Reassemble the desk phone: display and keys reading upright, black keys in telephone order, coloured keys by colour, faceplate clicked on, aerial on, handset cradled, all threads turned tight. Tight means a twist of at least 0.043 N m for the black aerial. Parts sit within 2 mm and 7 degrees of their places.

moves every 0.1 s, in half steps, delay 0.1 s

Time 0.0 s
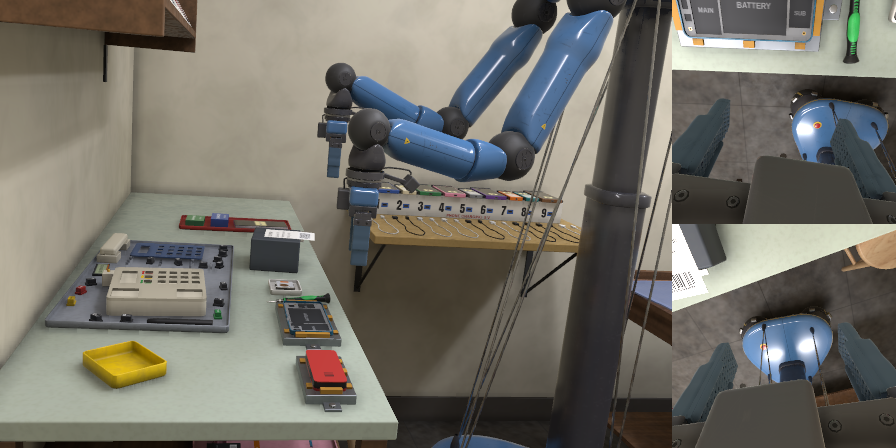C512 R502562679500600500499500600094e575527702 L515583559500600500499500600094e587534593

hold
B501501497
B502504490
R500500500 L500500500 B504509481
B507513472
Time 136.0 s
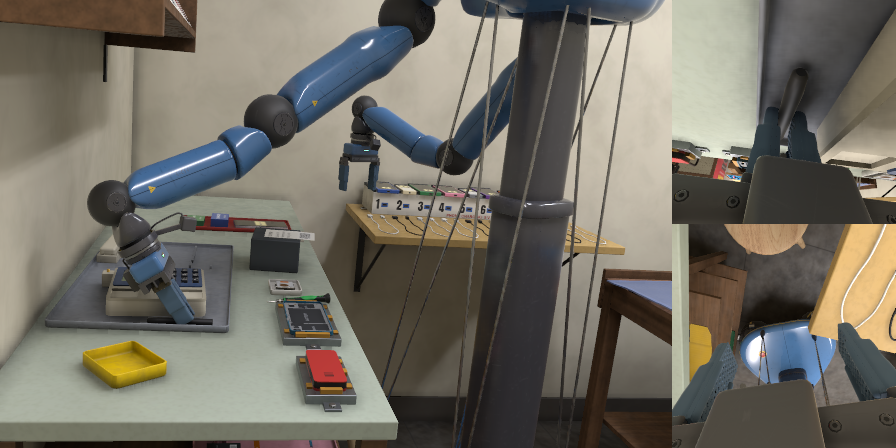C512 R521582751500600500583500556094e581547704 L444610532554584507487500599012e471525569

hold
L500484500
L498466499498500501500
L493452504489498503500
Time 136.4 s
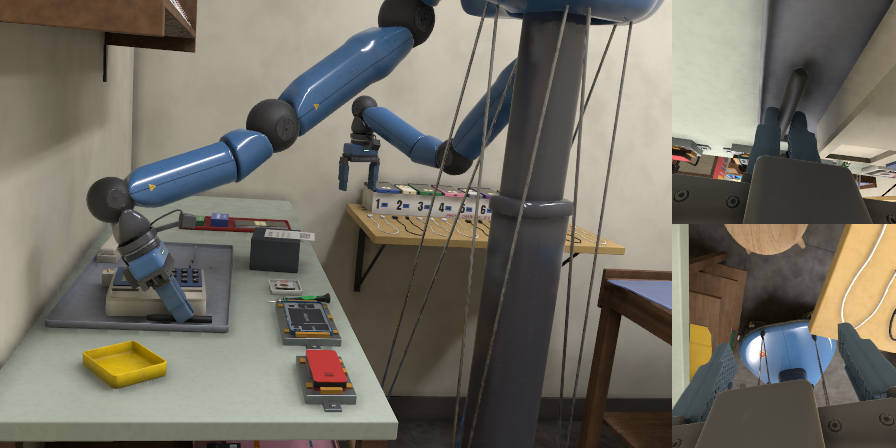C512 R521582751500600500583500556094e581547704 L444608532554584507487500599012e472527569

L483440508482496505500
L469446512468492511500
L454462516453486518500
L446472522450486523500
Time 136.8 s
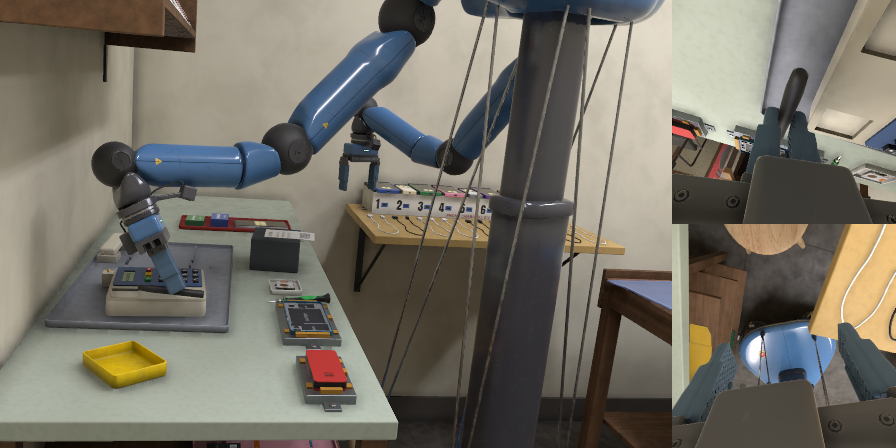C512 R521582751500600500583500556094e581547704 L438596534547588492482518597012e478538578

L443474523452486528500
L445476524458488531500
L449478525461490533500
L450482527465490534500
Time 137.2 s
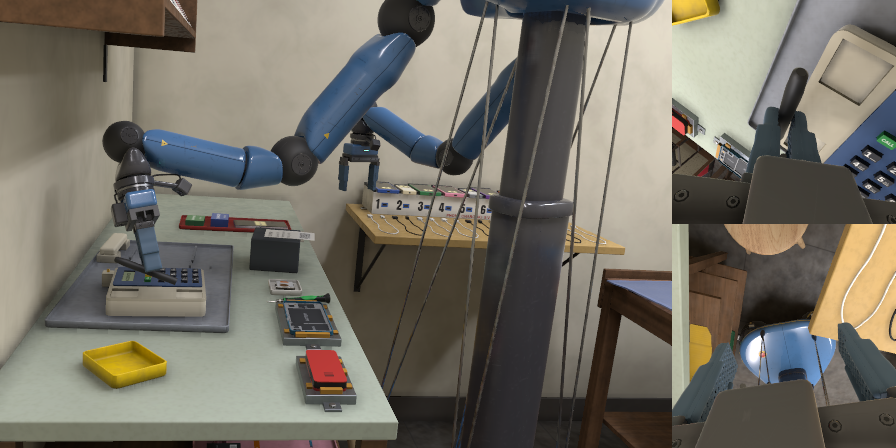C512 R521582751500600500583500556094e581547704 L426591539529589465465544583012e482545589

L452484530469490537500
L453488534472492538500
L453492539476494541500
L454496543479494544500
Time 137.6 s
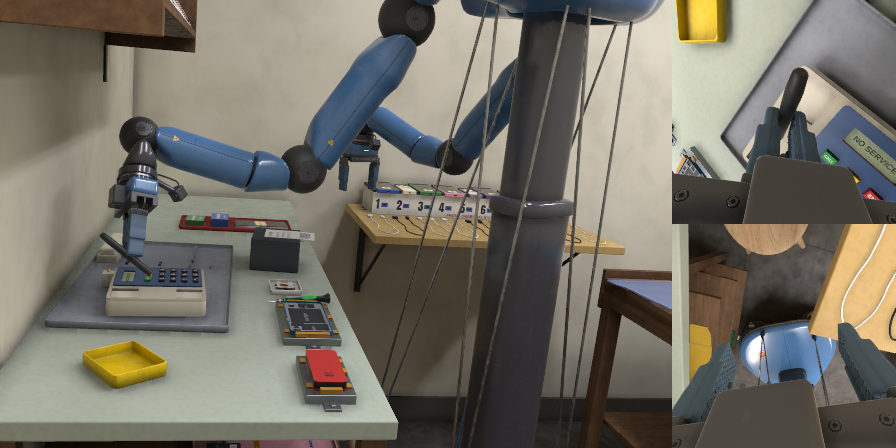C512 R521582751500600500583500556094e581547704 L416588545511585448448549570012e486549598

L454500549480494546500
L455504556483496551500
L456506564486500556500
L460508572491502560500
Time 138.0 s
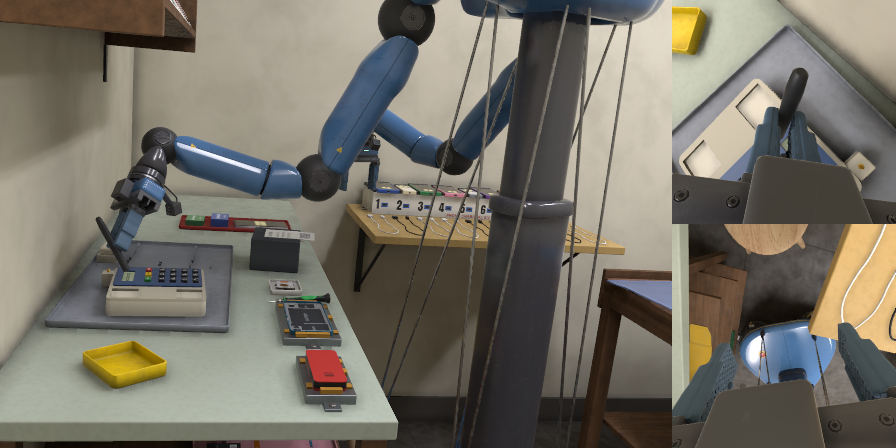C512 R521582751500600500583500556094e581547704 L406588556484575436429537560012e494554605

L463510577495504559500
L472510567498504549500
L482510547501504534500
L491506524501504519500
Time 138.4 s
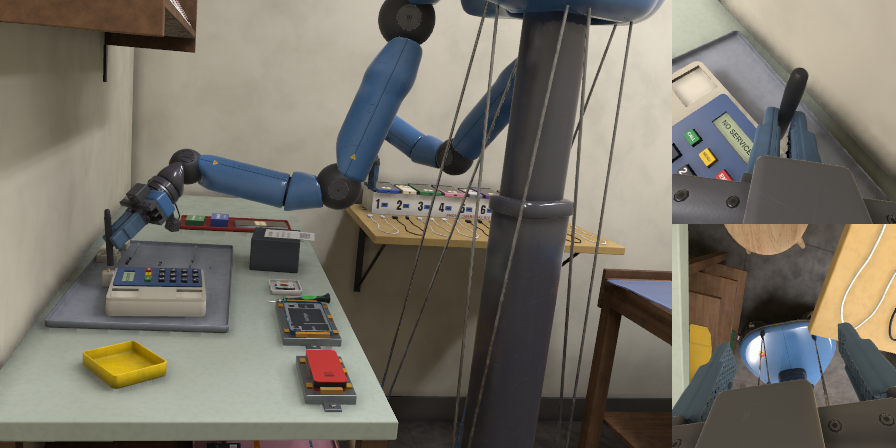C512 R521582751500600500583500556094e581547704 L398590574452557433421504561012e505559611

hold
hold
L501500498
hold
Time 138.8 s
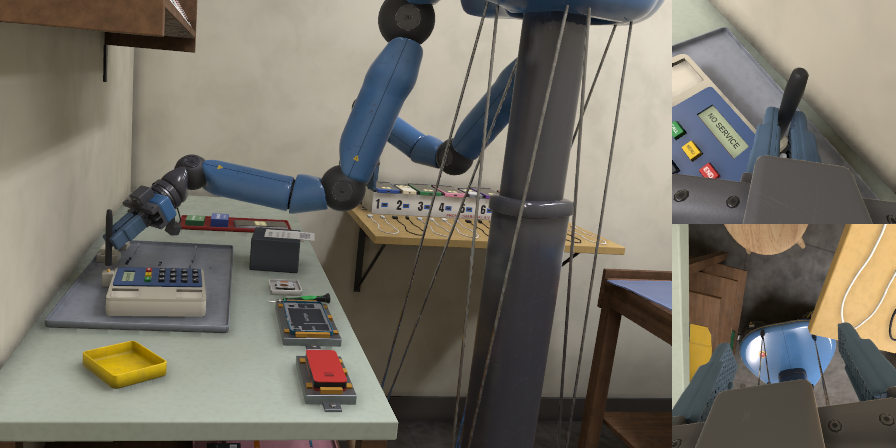C512 R521582751500600500583500556094e581547704 L397590576448554434421500562012e507560612

L500502500
L500506500
L500508500
L500508500
L500506500
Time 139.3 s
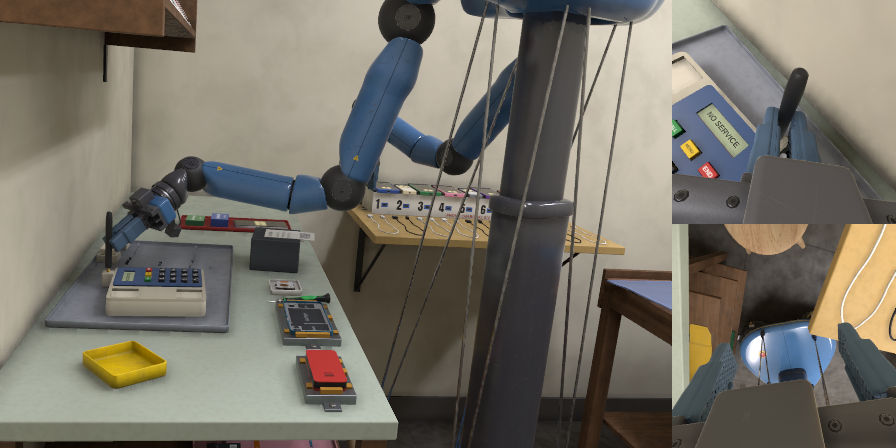C512 R521582751500600500583500556094e581547704 L397592576448555434421500562012e507559612

L500506500
L500506500
hold
hold
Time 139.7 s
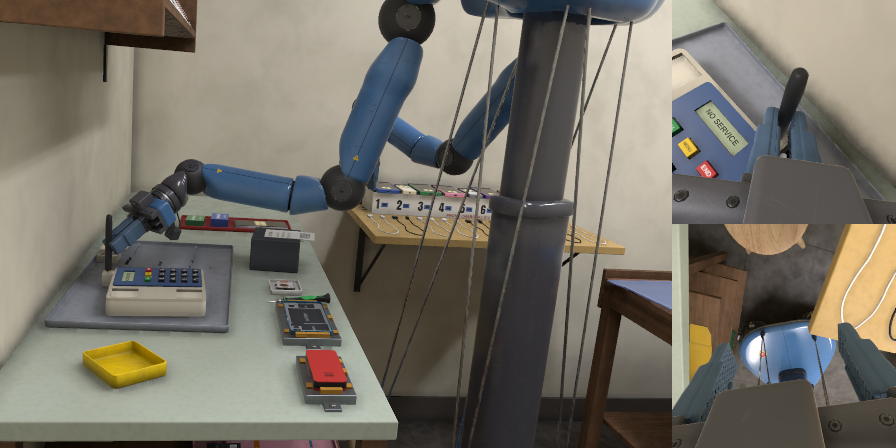C512 R521582751500600500583500556094e581547704 L397593576448554434421500562012e507559612

L500504500500500500512
hold
hold
hold
L499500498
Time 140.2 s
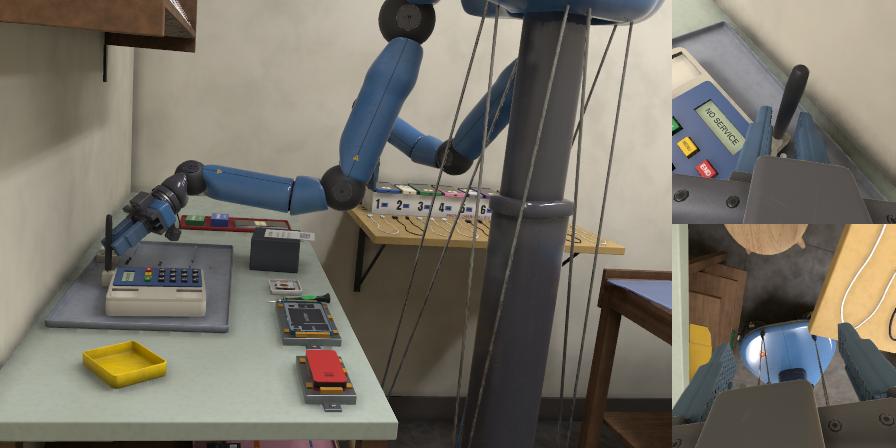C512 R521582751500600500583500556094e581547704 L397593576448554434421500562023e507559612

L499498498513492491500
L501498498531482478500
L499498498543464475500
L499502498547442476500
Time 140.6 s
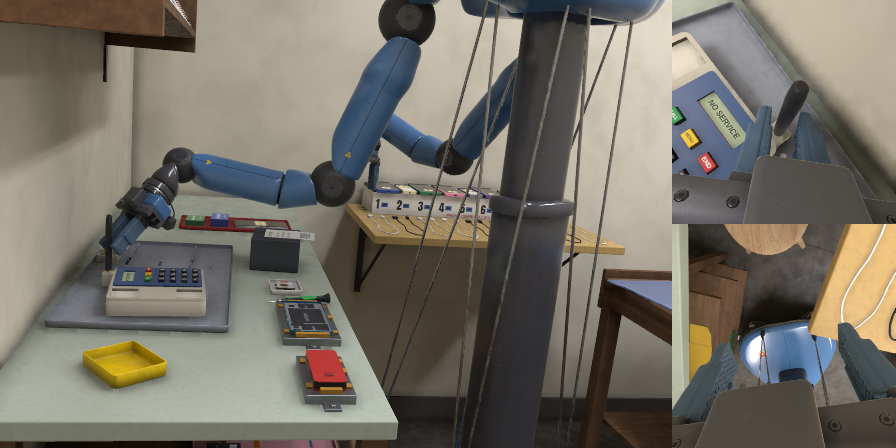C512 R521582751500600500583500556094e581547704 L397593575457565437417500556024e502558611

L499500498549430481500
L498498499551428488500
L500498500551428496500
L502494499551428502500
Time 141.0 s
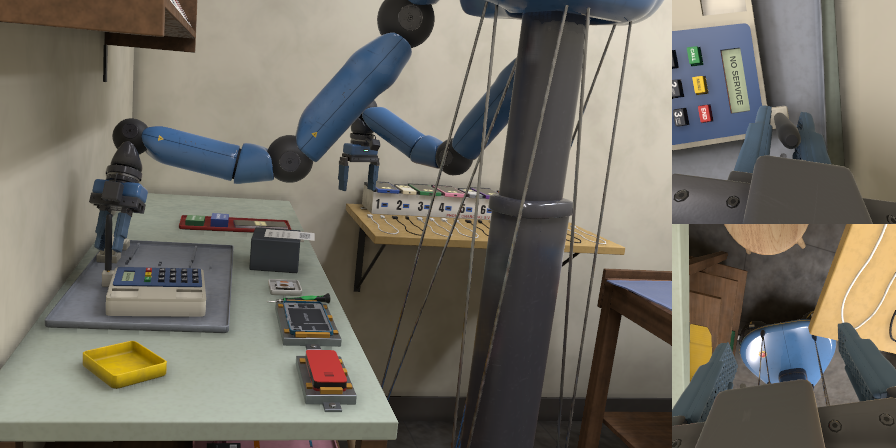C512 R521582751500600500583500556094e581547704 L396594575498592460400499503024e479546607

L504492499551428511500
L502492501549428518500
L500496500533436516500
L500498500513450506500
